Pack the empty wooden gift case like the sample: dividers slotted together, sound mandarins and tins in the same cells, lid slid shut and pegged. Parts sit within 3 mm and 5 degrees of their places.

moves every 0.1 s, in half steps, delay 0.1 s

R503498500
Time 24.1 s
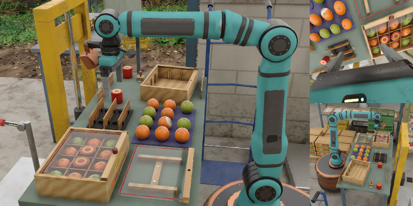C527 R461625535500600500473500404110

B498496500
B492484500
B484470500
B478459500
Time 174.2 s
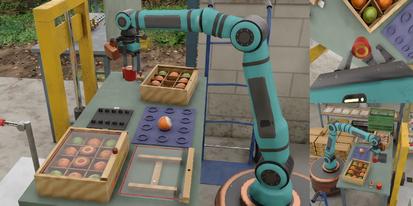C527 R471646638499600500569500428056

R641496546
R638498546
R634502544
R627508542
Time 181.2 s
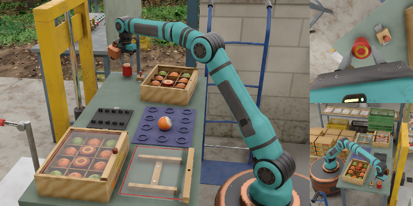C527 R459668709500600500585500448055

R547384469500494500500
R569396452500490500500
R596422435500488500500
R615450423500486500500
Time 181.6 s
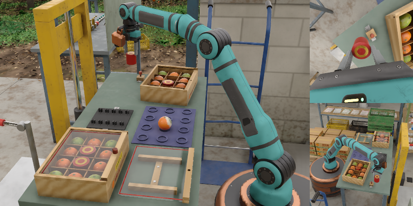C527 R466651705500600500587500451055

R625474417500486500500
R629488415500484500500
R629496415500484500500
R629498415499484498500
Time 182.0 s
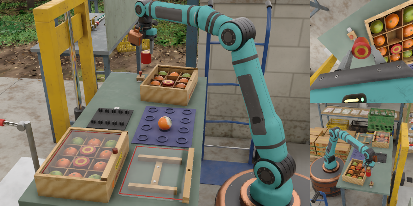C527 R490645689499600500592500460055

R625500417499486498500
R619504422499486498500
R602520433500488500500
R580540447500490500500
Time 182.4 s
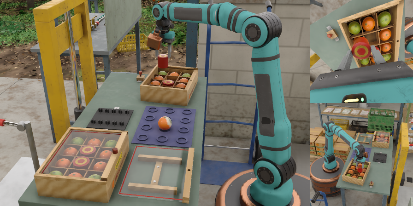C527 R512646675500600500595500469055

R547560466
R522568486
R506564495
R503556498
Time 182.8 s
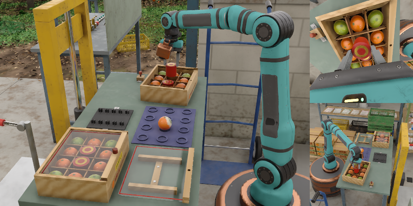C527 R519656669500600500596500472055

R502556496
R502560496
R500554497
R502542499
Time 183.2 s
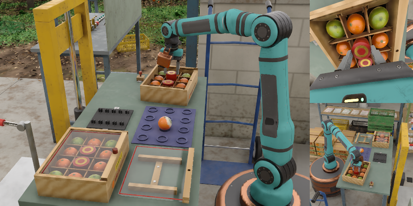C527 R520668669500600499596500472055

R502522499
hold
hold
hold
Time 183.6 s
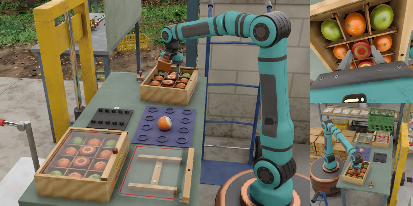C527 R520673669500600500596500472055

R500498497500500500510
R500498497500500500507
hold
hold
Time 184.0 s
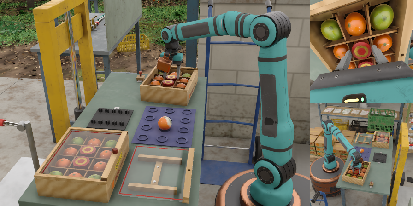C527 R520673669500600499596500472062

R502482499
R502456499
R503434478
R504428439
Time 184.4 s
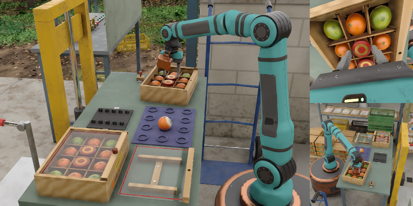C527 R520669669500600499596500472062

R504438396502498499500
R506458365500496500500
R507478351500496500500
R508492346
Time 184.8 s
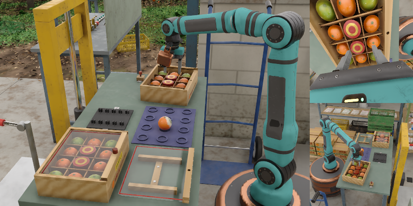C527 R520659651500600500596500473062

R507496341500498500500
R507498341500496500500
R509498340
R509500340498496501500
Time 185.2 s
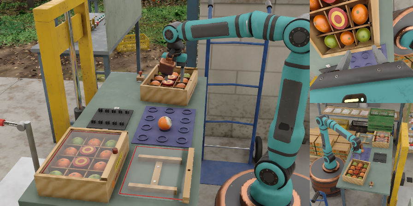C527 R521659623500600501597500475062

R507500341
R507498341
R507498341497496500482
R507498341
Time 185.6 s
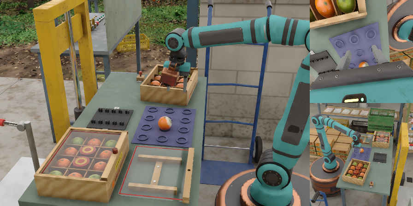C527 R522659595500600501597500476062

R507500341498496501500
R507500341498496501500
R507500341
R507498341
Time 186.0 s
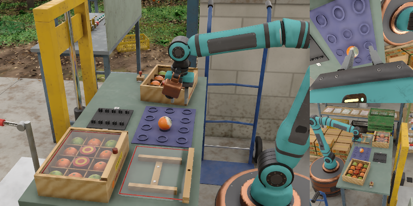C527 R524659567500600501598500479044

R507500341497498500500
R507498341497496500500
R507498341
R506498340498496501500
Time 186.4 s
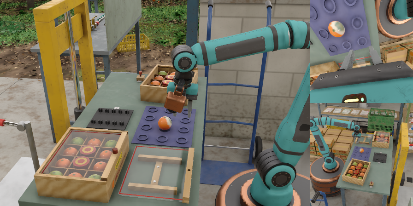C527 R525659539500600501598500480044

R507500341
R507500341496496501500
R508506346
R507516351497496500500
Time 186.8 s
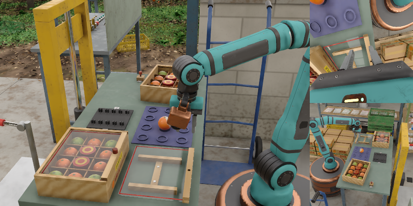C527 R526659510500600501598500482044

R505534368
R505556391
R503568422
R502572453
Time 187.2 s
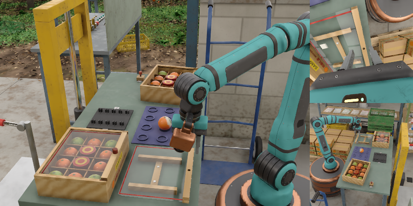C527 R526666488500600501599500483044

R501556479
R502532493
hold
hold
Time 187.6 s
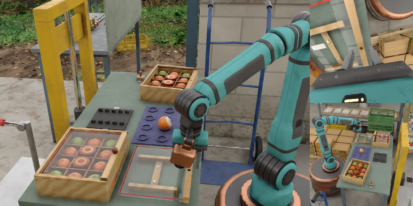C527 R526675484500600501599500483044

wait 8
R502498503
hold
hold
hold
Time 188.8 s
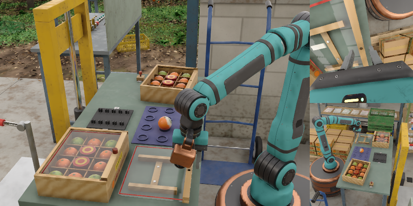C527 R527675484500600500599500483044

R501512502
R501526502
R501534502
R501530502
R501518502
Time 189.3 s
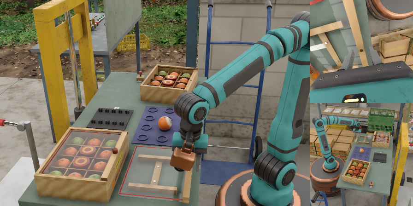C527 R526679484500600500599500483044

hold
hold
R503498500
R503498500500500500460
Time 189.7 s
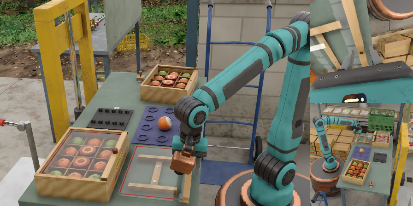C527 R526682484500600500599500483044

R503498500500500500460
R501498502500500500470
hold
hold
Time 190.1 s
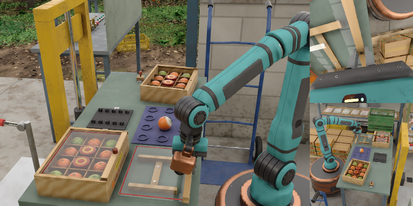C527 R526682484500600500599500483020

hold
R503476500
R503454500
R500432500
R501424502
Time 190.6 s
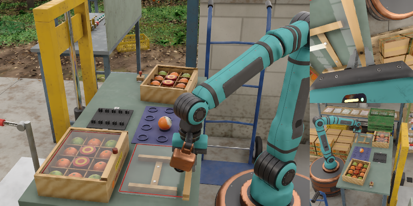C527 R527678484501600500599499483020

R501422502
R503422500
R502426503
R507430512
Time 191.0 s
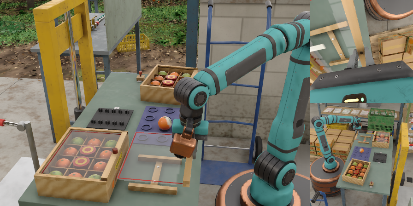C527 R526664484501600500599499483020

R517446539
R532464569
R543480593500502503500
R550490605
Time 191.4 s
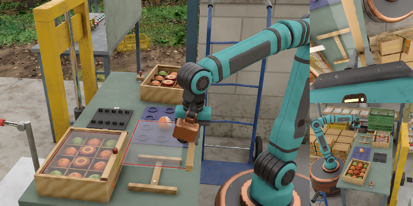C527 R530656492501600500599499483020

R552494611501504502500
R553496616
R553496616
R554496617502502503500
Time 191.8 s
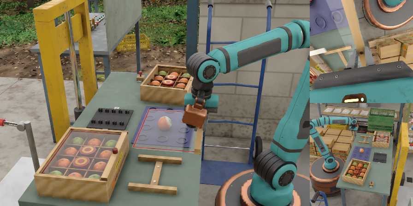C527 R538655509501600499598499482020

R553498616
R553496616502504503500
R551498617
R553496616503504500500
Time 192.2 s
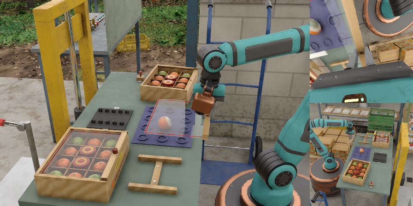C527 R548655533500600499598500480020

R552498614
R551496610
R547498605503502500500
R543496600
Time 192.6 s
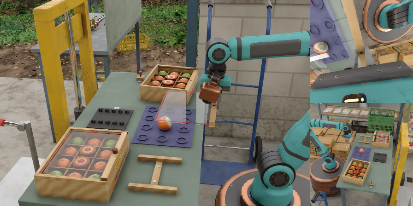C527 R558655553501600499598499479020

R542496599504504502500
R543496596
R543498596
R543498596503502500500
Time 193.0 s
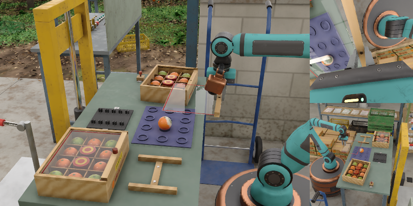C527 R565655570500600500597500477020

R541498597
R542498599
R543498600503502500500
R544496605503504500500
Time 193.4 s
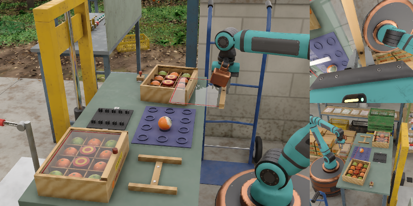C527 R573655587500600500597500476020

R547496608
R548496612
R550498615502504499500
R551498617
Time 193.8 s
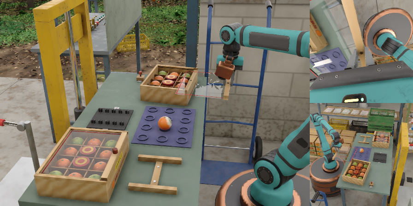C527 R580655603500600500597500475020

R552500618
R552502614503502500500
R548510606
R542520591501502502500
